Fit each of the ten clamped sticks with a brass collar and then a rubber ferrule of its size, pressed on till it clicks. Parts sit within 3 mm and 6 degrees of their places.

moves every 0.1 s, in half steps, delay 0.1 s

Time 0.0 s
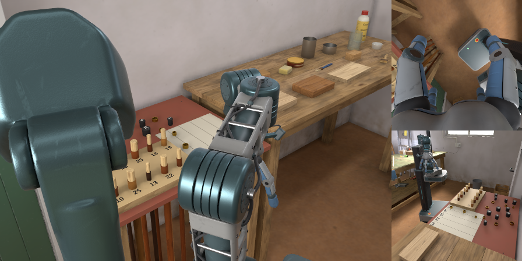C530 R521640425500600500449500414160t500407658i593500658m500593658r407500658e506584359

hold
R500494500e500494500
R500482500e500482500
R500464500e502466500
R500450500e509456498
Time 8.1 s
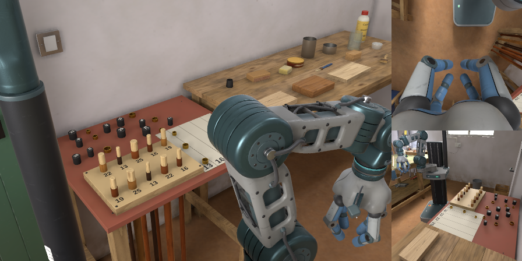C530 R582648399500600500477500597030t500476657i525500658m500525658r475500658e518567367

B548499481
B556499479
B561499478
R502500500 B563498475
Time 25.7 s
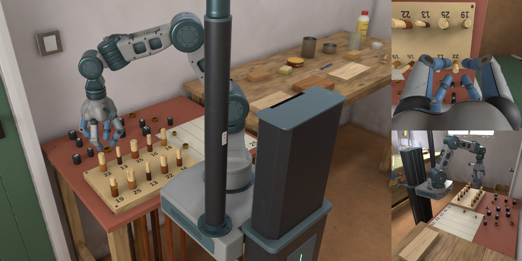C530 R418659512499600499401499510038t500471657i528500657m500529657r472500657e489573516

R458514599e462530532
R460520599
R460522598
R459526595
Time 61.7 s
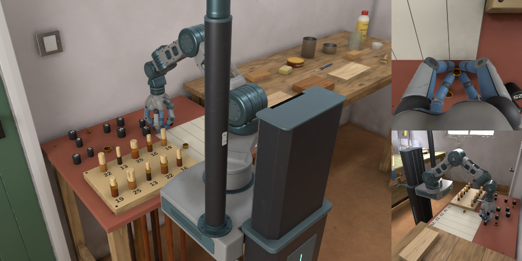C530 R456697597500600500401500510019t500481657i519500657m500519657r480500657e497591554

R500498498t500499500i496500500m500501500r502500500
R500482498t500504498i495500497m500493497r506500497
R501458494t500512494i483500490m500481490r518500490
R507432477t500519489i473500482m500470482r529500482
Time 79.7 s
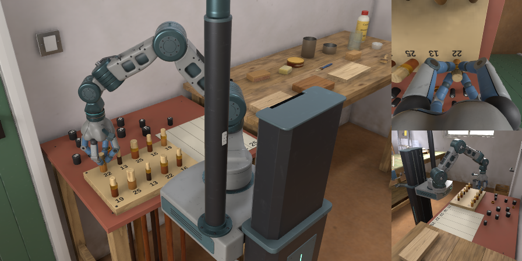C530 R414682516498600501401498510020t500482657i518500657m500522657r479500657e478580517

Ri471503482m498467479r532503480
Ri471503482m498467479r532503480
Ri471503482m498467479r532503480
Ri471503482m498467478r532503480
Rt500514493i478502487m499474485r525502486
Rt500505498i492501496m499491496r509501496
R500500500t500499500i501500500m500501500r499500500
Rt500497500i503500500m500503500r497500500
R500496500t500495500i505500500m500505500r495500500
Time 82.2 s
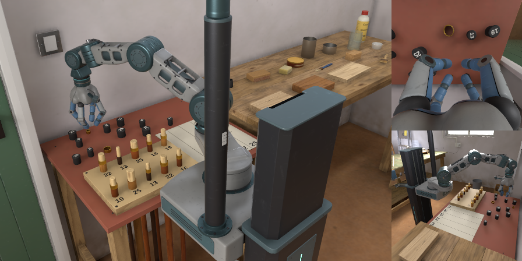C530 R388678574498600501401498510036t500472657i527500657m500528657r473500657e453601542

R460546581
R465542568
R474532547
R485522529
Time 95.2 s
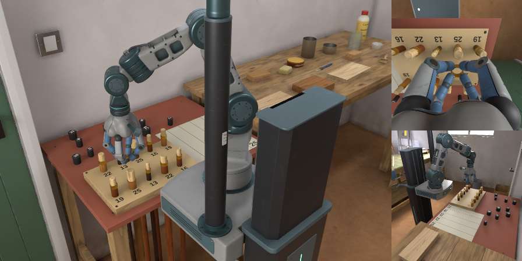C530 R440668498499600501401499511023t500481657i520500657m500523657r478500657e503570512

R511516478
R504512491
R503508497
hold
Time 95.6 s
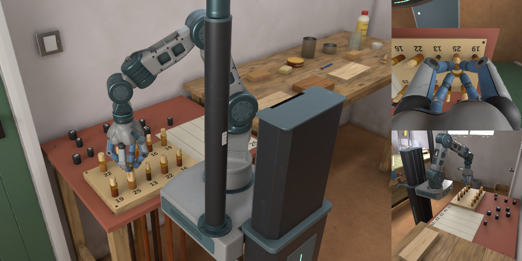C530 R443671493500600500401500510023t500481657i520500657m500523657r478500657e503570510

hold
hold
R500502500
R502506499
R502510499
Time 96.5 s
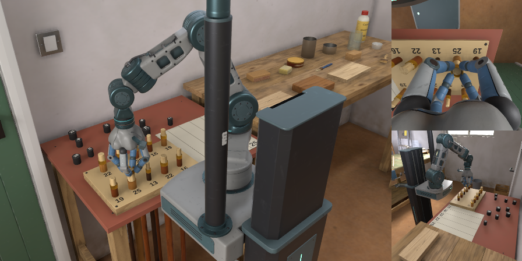C530 R443677493500600500401500510023t500481657i520500657m500523657r478500657e500571509

R500534500
R500522500
R500514500
hold
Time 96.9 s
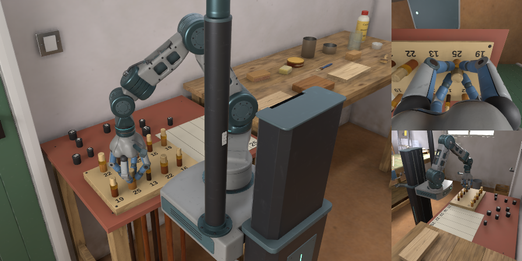C530 R443682493500600500401500510023t500481657i520500657m500523657r478500657e498572509

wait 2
Rt500516492i477500487m499474486r525500486
R500498500t500505497i492500496m500491496r509500496
Rt500499500i501500500m500501500r499500500
R500494500t500497500i503500500m500503500r497500500
R500474500t500495500i505500500m500505500r495500500
R500448502t500489500i509500500m500509500r491500500
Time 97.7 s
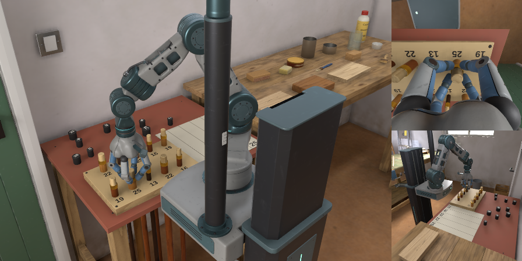C530 R443681493500600500401500510029t500478657i523500657m500526658r475500657e499572509

R491424510t500491500i507500500m500506500r493500500
R478414524t500495500m500502499r496500500
R458432546
R441458566m500499500
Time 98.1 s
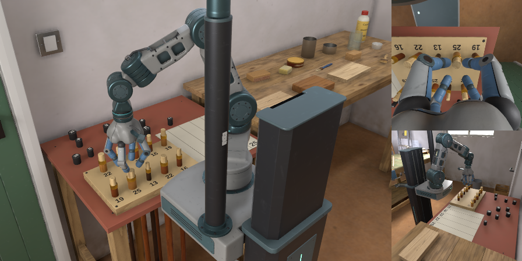C530 R441668495500600500401500510044t500469657i530500657m500532658r469500657e503569511

R430486578
R428504579
R428518579e438534520
R428524579e435536524
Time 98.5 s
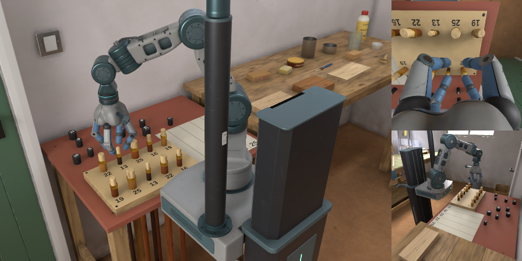C530 R426664512501600499401501510043t500469657i531500657m500531658r469500657e492573517

R430530578e434536526
R431536576
R433542577
R433544575
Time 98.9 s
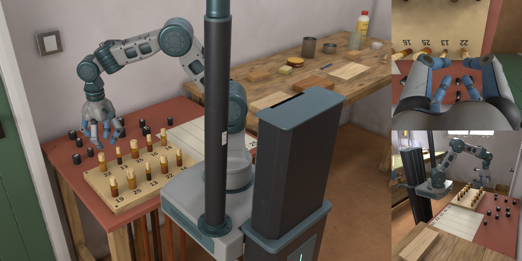C530 R414669526501600499401501510043t500469657i531500657m500531658r469500657e481579521

R433548573
R436552569
R445552559
R456548547
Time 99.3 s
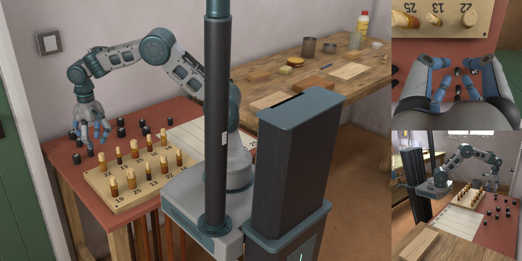C530 R400678541501600499401501510043t500469657i531500657m500531658r469500657e466588528

R470540530
R484530517
R492518506
R497508503
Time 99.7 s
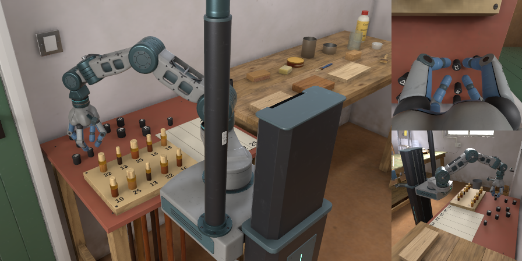C530 R394687548501600499401501510043t500469657i531500657m500531658r469500657e459596532

hold
hold
hold
R500520498t500504500i496500500m500495500r505500500
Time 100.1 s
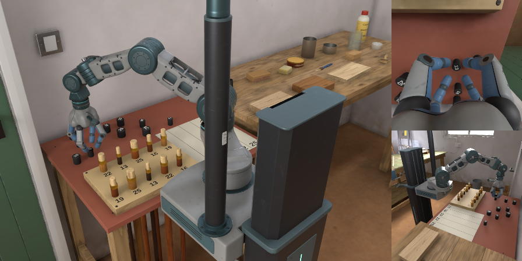C530 R393688549500600500401500510043t500469657i531500657m500531658r469500657e458596532

R500538498
R500542498t500504500m500495500e493526503
R500530500t500504500i496500500m500495500r505500500
R502516500t500504500i496500500m500495500r505500500
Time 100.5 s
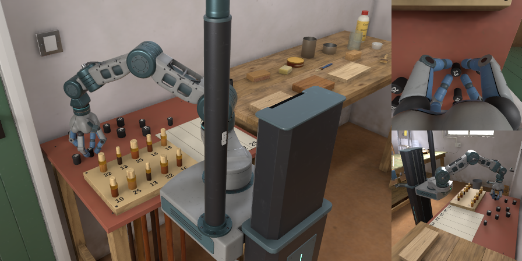C530 R393695548500600500401500510034t500473657i527500657m500526658r473500657e457599532

Rt500504500m500495500r505500500
Rt500504500i496500500m500495500r505500500
R502496500t500504500i496500500m500495500r505500500
R504478499t500504500m500495500r505500500
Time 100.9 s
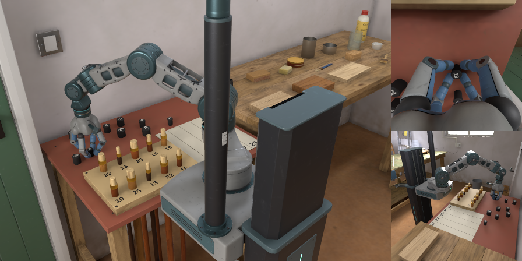C530 R394696548500600500401500510023t500478657i523500657m500520658r479500657e457600532

R512458493t500505500i496500501m500494500r505500500
R534438477t500499500i496500501m500499500r500500499
R559430460t500501500i499500500m500497499r502500499
R573428452t500509495i489500493m500485492r514500493
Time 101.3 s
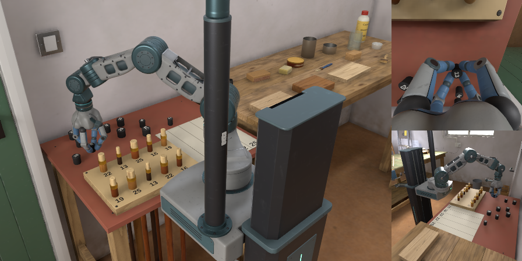C530 R398686545500600500401500510020t500480658i520500658m500519659r481500658e461595531

R578434447t500518491i477500486m500474484r526500486
R581440445t500522487i469500480m500466477r533500479
R581446445i471500481m500467478
R573458452r531500480
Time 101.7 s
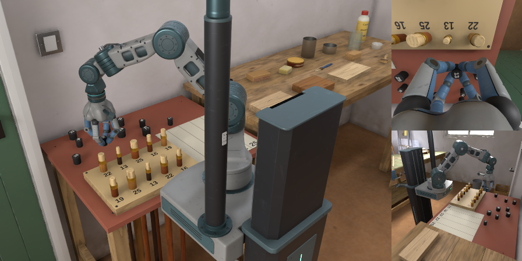C530 R416672533499600500401499510015t500482656i518500656m500517658r483500657e483579523

R561472459
R542488471
R525500483
R510506492t500518490i475500484m500471481r528500482
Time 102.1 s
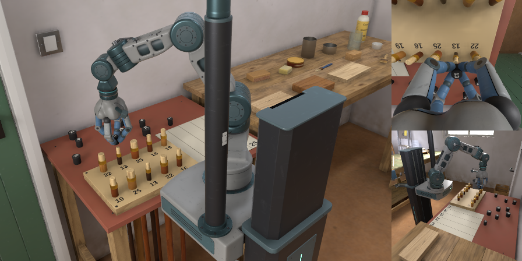C530 R425668527499600500401499510015t500482656i518500656m500517658r483500657e491574521

Rt500514493i480500489m500476486r522500487
R500502500
hold
R500500500
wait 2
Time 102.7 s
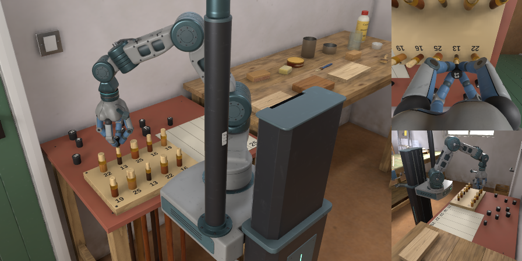C530 R426669526500600500401500510016t500482657i518500656m500517658r483500657e492574521

R502506500
R502510500500500502500
R502514500
R500516500
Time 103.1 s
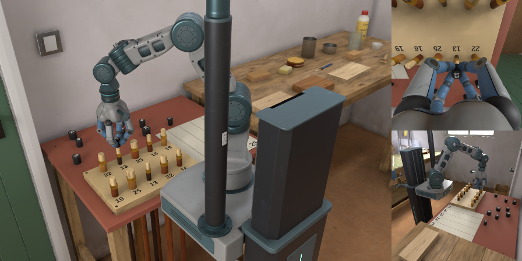C530 R426670526499600500401499510016t500482657i518500656m500517658r483500657e492574521

R500524500
R500530500
R500528500e496516499
R500522500e498512500
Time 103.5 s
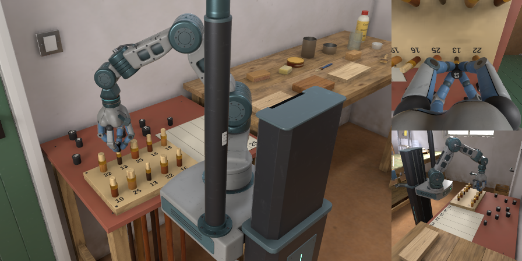C530 R426676526499600500401499510016t500482657i518500656m500517658r483500657e490576521

R502514500
R500510500t500515492i478500488m499474485r524500486
R500504500t500517491i475500485m499471482r527500484
R500496500t500519490i473500483m499469480r530500481
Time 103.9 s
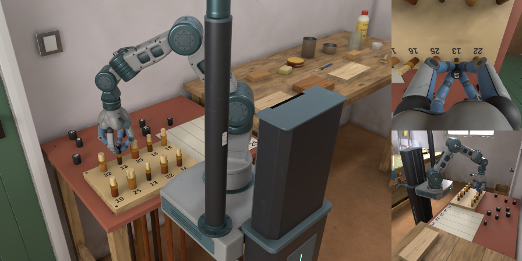C530 R426677526499600500401499510016t500482657i518500656m500517658r483500657e490577521

Rt500520489i471500482m499467479r531500480
Rt500518490i474500484m499470481r528500482
Rt500519490i473500483m499469480r529500481
Rt500520489i471500482m499468478r531500480
Rm499468478
Rt500511495i485500492m499482491r517500491
R500500500t500499500i501500500m500500501r499500500
R500498500t500498500i502500500m500502500r498500500
R500494500t500496500i504500500m500504500r496500500
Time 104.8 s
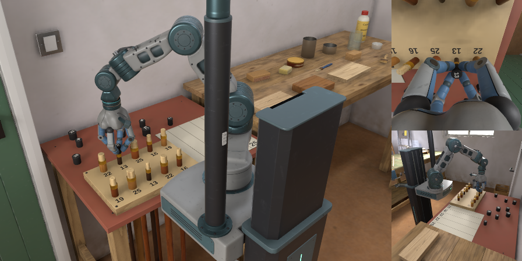C530 R426677526499600500401499510019t500480657i520500657m500518659r481500658e490577521

R500482500t500490500i510500500m500513499r489500500
R500460500t500484500i516500500m500516499r485500500
R487444511501500502500t500490500i511500500m500512499r488500500
R466440531i505500501r494500500
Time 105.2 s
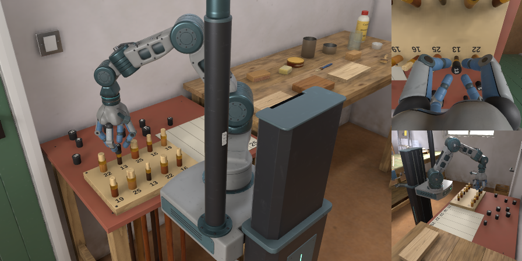C530 R426671527499600500401499510044t500468657i531500657m500531658r470500658e491576521

R445456551501500502500
R429482563503500503500
R424504570
R424516570503500503500
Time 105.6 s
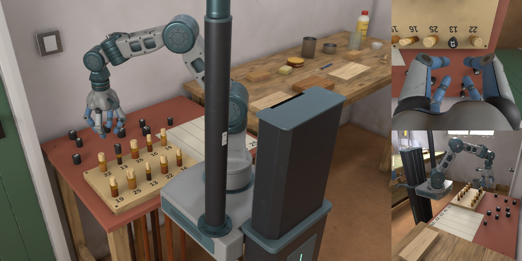C530 R414664537497600501401497510049t500466657i534500658m500534657r467500658e486577524

R424524570503500505500
R424528568503500505500e431552531
R424532568505502505500
R424536568
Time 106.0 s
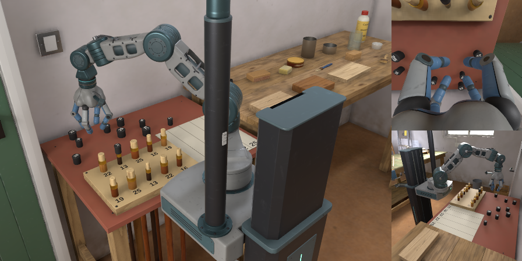C530 R397669554495600503401494511049t500466657i533500658m500534657r467500658e467588532

R427538567505500505500
R427542567
R429542567505500505500
R427544567505500505500
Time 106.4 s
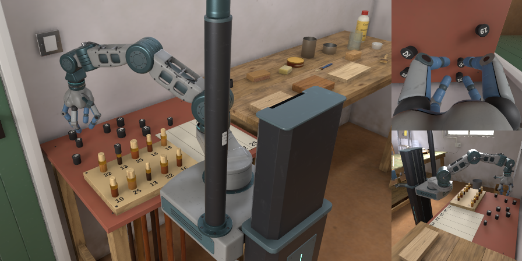C530 R383676566493600504401493510049t500466657i533500658m500534657r467500658e456597536

R432544560505500505500
R440542552503500505500
R455534541503500505500
R469526528
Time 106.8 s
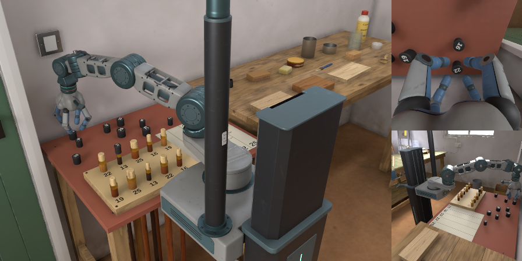C530 R371685577491599506401490510049t500466657i533500658m500534657r467500658e442612540

R482518516503500503500
R490510508503500503500
R497504503
hold
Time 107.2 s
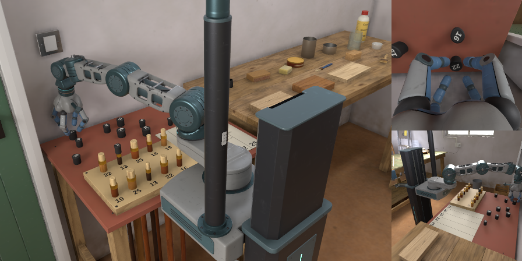C530 R367688580489599507401488510049t500466657i533500658m500534657r467500658e437619540

hold
hold
R500520500t500504500i494500500m500496500r505500500
R502538500
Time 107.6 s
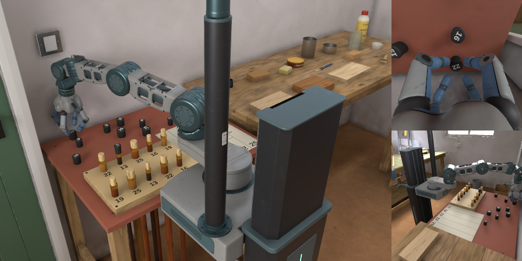C530 R367688581489599508401488510049t500466657i533500658m500534657r467500658e437618540

R502542499t500504501i494500500m500496501r505500500
R502530499t500504501i494500500m500496501r505500500e503514503
R500516498t500505500i494500500m500495500r505500500e504512501
R500506502t500506500i494500500m500494500r505500500
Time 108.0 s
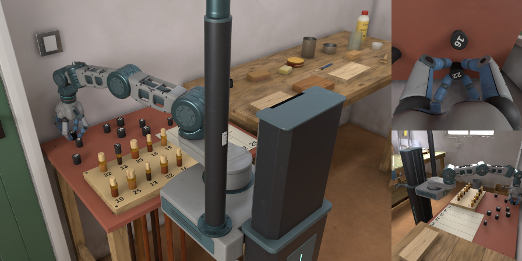C530 R368696580489599508401488510038t500472658i526500658m500529658r473500658e437621541

Rt500506500i494500500m500494500r505500500
R500496498t500506500i499500500m500494500r501500500
R503478497t500502499i497500499m500498499r502500499
R509460488t500509495i484500492m500486493r515500493
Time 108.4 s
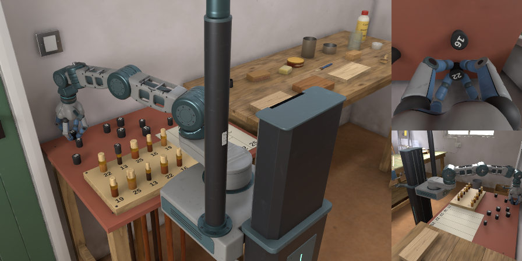C530 R368694580489599508401488510028t500477659i523500659m500524659r475500658e438621541

R527444463499500498500t500517491i472500485m500475486r527500486
R548442437t500522488i466500478m500468480r534500480
R560446420i467500479m500469481
R564454412497500497500r532500480e575424469
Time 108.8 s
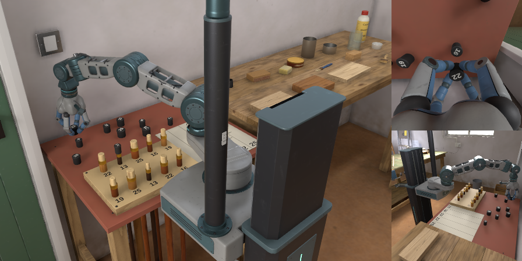C530 R374685571489599508401489510024t500479657i521500658m500522657r478500657e444610539

R565460408t500520489e569440467
R565466408e568440463
R567468409497500497500e566440462
R567470409497500495500e563448461
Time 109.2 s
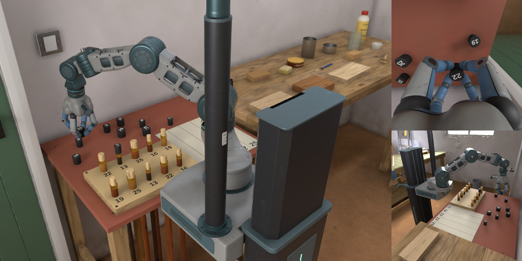C530 R389676550490599507401489510024t500479657i521500658m500522657r478500657e463592529

R567474409497500495500
R567476407
R567478407497500497500
R566480411497500495500
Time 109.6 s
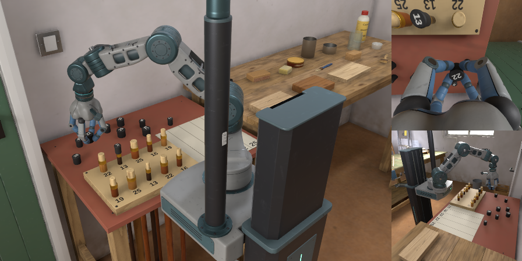C530 R403671531491599506401491510024t500479657i521500658m500522657r478500657e476582521

R555486423497500495500
R544492436
R531498456
R521500474499500498500
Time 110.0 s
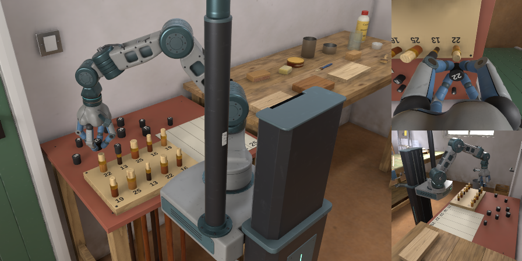C530 R413669518493600505401492511024t500479657i521500658m500522657r478500657e484577516

R509502488
R503502495499500498500
hold
hold
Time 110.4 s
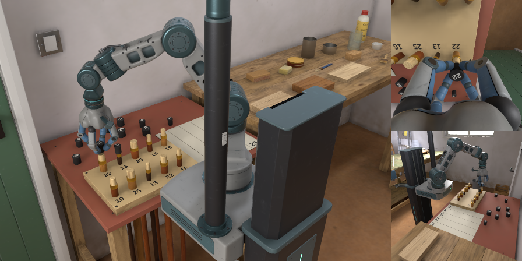C530 R414669516494600504401493511024t500479657i521500658m500522657r478500657e485577516

hold
R500508498
R503514497500500502500
R502516499
R502516500
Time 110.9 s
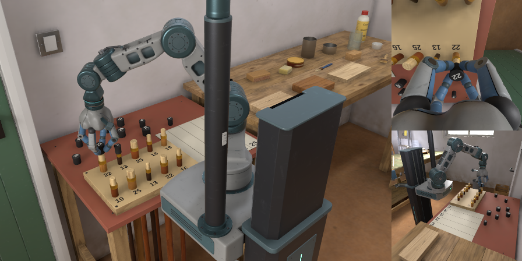C530 R414671516494600504401493511024t500479657i521500658m500522657r478500657e484577516

R500524500
R500530500
R500526500
R500522500e494514499
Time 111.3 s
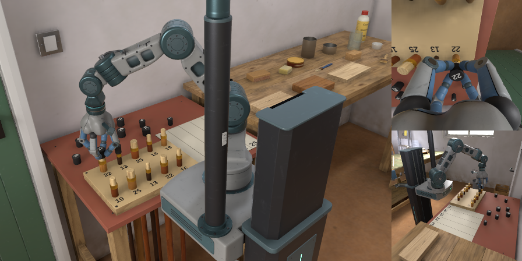C530 R414675516493600504401493511024t500479657i521500658m500522657r478500657e483578515

R500516500
hold
R500504500
R500498500
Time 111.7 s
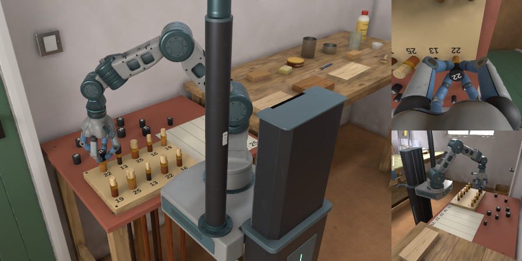C530 R414678516493600504401492511024t500479657i521500657m500522657r478500657e483580515

R500496500
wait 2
R500500500t500510495i482500491m500484492r517500491
Rt500501500i499500500m500501500r500500499
R498498501t500498500i502500500m500502500r498500500
R498490501t500496500i504500500m500504500r496500500
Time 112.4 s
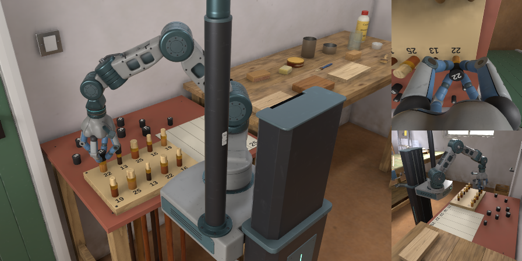C530 R414677516493600504401493511027t500477657i522500658m500524657r476500657e483580515

R498468501t500491500i511500499m500509500r491500500
R494444507499500498500t500490500i511500499m500510500r490500500
R481434528t500491500m500506500r494500500
R460440554499500498500t500497500i503500500r498500500
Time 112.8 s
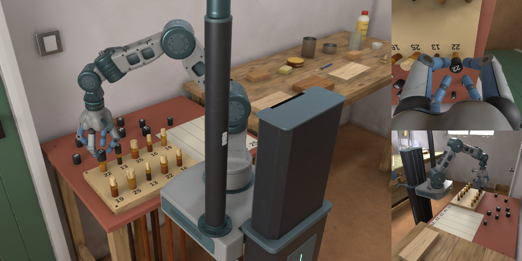C530 R413669517494600503401494511046t500467657i532500657m500532657r467500657e484578516

R443468577499500498500t500501500
R436498590499500496500i499500500
R433522593
R433534591499500498500e426556542
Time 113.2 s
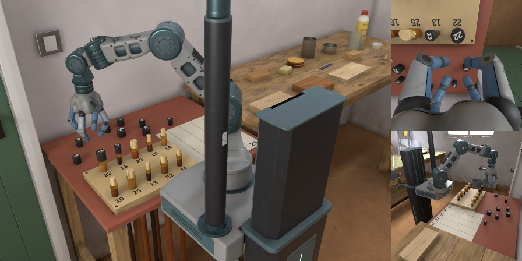C530 R402664533496600502401496510047t500467657i534500657m500533657r466500657e476581522

R436542588
R436548588500500500500
R437554584500500500500
R440558580500500498500
